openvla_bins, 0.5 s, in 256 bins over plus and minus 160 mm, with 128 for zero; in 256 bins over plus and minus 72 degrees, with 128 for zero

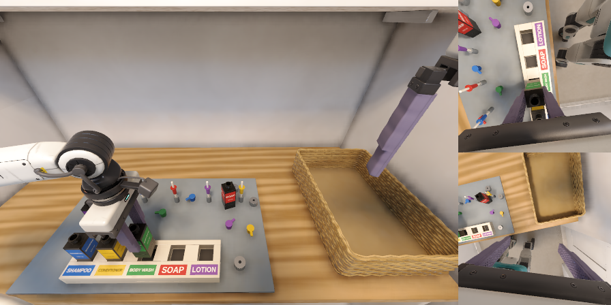R 277 33 237, 0 80 61, 94 21 -27, 128. L -224 210 439, 0 80 60, 0 60 -80, 40. Base. Head 20 37. Camera 562, 0 -80 -60

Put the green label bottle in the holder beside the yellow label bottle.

128 128 128 128 128 128 255 128 134 132 129 127 129 69 128 128 128 128 128
